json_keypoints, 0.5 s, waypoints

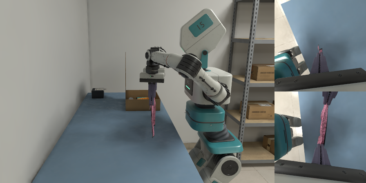R 352 -29 236, 0 0 -100, 99 -16 0, 2. L 378 143 236, 0 0 -100, 99 -15 0, 2. Base. Camera 487 1413 611, -2 -97 -24, -100 2 0
{"right": {"points": [351.0, -28.5, 356.3, 340.5, -26.8, 236.2, 362.5, -30.3, 236.3]}, "left": {"points": [377.5, 142.7, 356.1, 389.0, 141.4, 236.1, 366.9, 144.9, 236.1]}, "base": [0.0, 0.0, 0.000]}

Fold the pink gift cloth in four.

{"right": {"points": [343.8, -41.7, 357.4, 333.3, -40.4, 237.4, 354.5, -43.8, 237.4]}, "left": {"points": [370.5, 130.1, 357.1, 380.6, 128.7, 237.1, 360.8, 131.8, 237.1]}}
